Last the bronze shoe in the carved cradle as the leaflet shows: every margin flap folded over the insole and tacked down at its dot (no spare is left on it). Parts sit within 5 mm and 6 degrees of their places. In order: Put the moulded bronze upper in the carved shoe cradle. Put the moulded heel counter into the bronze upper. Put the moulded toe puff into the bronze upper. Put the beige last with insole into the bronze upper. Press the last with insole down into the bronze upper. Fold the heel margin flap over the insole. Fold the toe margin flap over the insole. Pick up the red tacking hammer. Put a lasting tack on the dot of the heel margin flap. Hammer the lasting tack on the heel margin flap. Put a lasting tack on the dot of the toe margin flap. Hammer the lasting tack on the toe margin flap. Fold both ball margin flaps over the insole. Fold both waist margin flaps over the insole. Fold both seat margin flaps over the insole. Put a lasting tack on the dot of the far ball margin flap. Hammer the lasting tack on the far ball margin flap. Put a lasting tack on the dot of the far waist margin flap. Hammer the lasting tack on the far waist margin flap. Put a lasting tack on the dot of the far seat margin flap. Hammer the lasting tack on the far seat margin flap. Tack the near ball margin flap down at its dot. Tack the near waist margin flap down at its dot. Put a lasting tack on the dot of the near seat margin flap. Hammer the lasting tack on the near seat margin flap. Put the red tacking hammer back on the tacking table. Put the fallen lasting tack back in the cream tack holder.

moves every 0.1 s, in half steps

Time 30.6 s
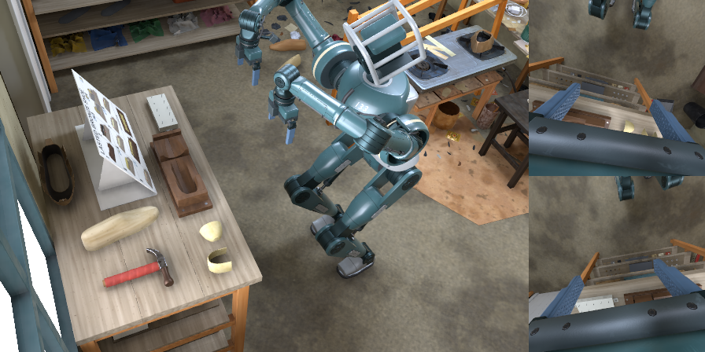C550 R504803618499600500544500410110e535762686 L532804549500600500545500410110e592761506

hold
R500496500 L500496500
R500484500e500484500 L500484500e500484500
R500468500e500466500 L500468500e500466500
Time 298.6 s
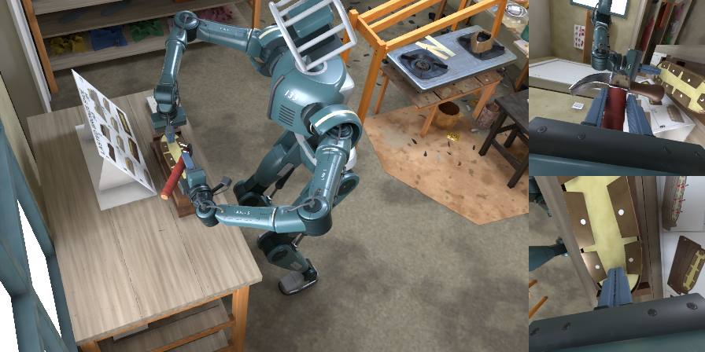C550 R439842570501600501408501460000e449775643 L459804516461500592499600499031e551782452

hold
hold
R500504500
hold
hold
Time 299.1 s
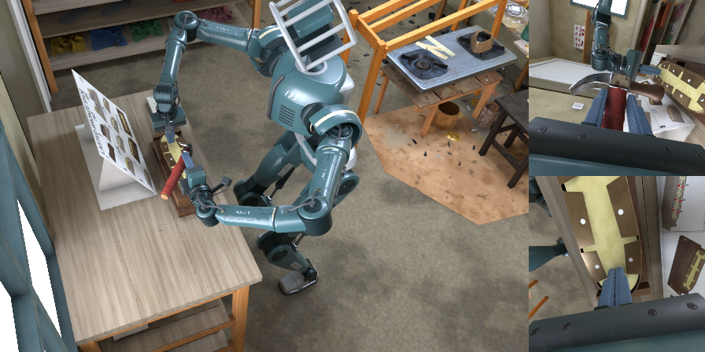C550 R439842570501600500408501461000e449775643 L460804516461500592499600499031e551782452

R500498500
R500494500500500500516
R500484500
R502472502
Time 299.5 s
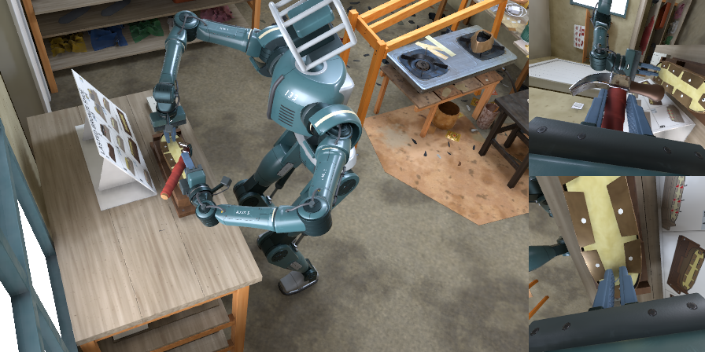C550 R439840570501600501408501461014e450774643 L459804516461500592499600499031e551783452

R502472502
R500478500
R500488500
hold
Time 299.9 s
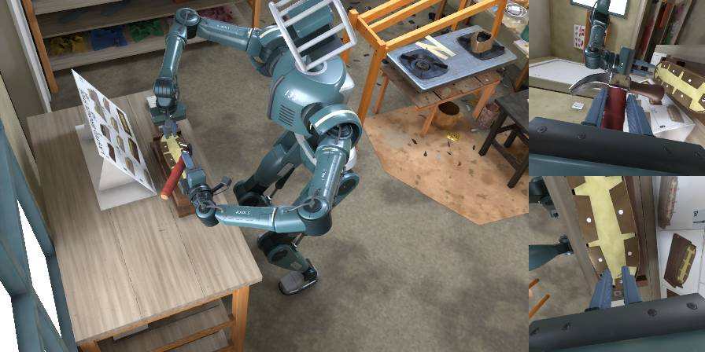C550 R440836570501600500408501461016e450772643 L459804516461500592499600499031e551782452

hold
hold
hold
hold
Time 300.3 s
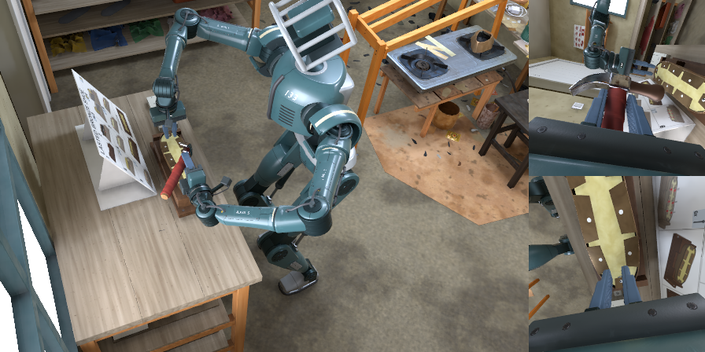C550 R440835570501600501408501461016e450772643 L459804516461500592499600499031e551782452

hold
R498500500500510500497
R496500500500522500500
R494500503498536502500
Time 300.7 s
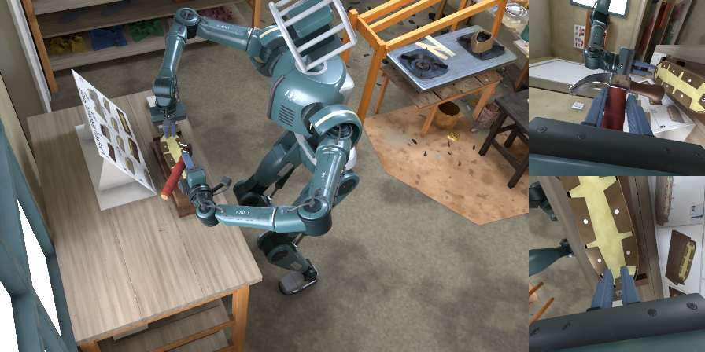C550 R439836570501600500405501468013e450772643 L459804516461500592499600499031e551782452

R492502503498548502500
R492502503498552500500
R492502503498554500500
R492502503498554502500
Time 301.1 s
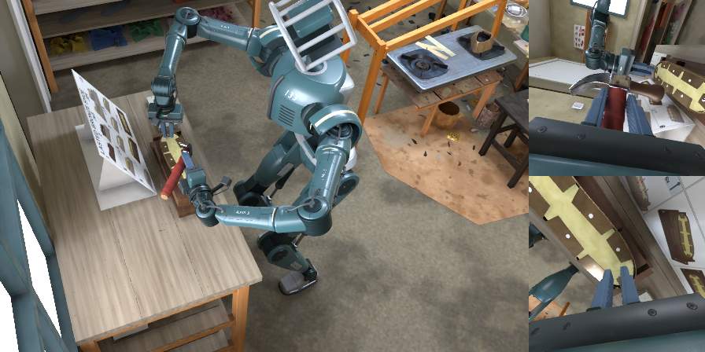C550 R437836571500600499400500507013e450772645 L459804516461500592499600499031e551782452

R490500503498554502500e502490504
R490500503498554502500
R490502503498554502500
R492502503498554502500
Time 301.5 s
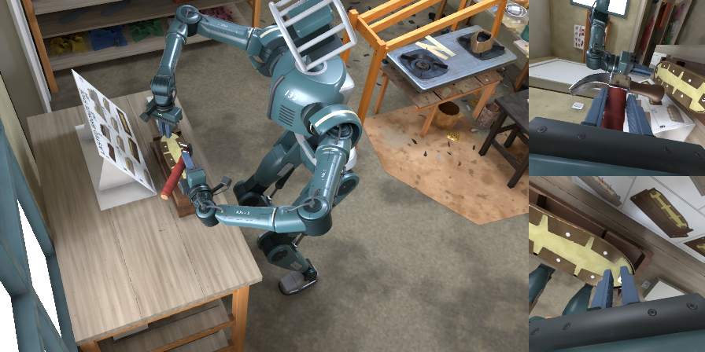C550 R435836571498600497411499546013e450771645 L459804516461500592499600499031e551782452

R492500505498554502500
R490502505498554502500
R490502503498550502500
R494502503498540500500
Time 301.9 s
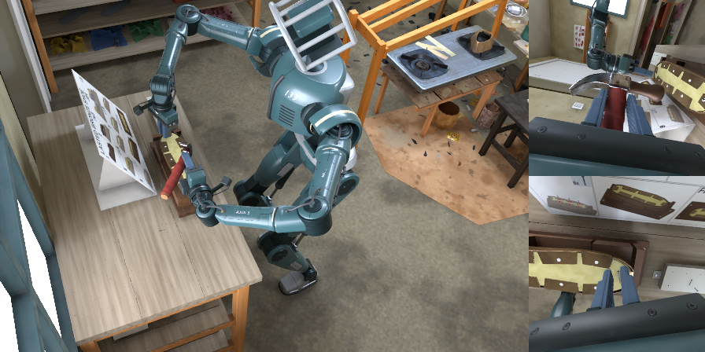C550 R433837572495600497437499578013e451771646 L459804516461500592499600499031e551782452

R496500502500526500500
R498500502500512500500
R500500500500504500500
hold
